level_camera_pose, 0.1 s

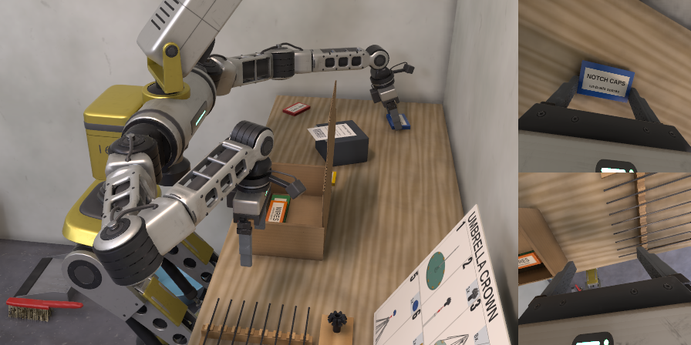R -17 716 1012, 0 100 0, -20 0 -98, 110. L 402 841 1819, 34 94 1, 3 0 -100, 88. Base. Camera 858, 0 49 87, 100 1 0
R496679503500600500480500402110 L600710705534594501503500400088 B500500500

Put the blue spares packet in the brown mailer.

L600698704534594501503500400081
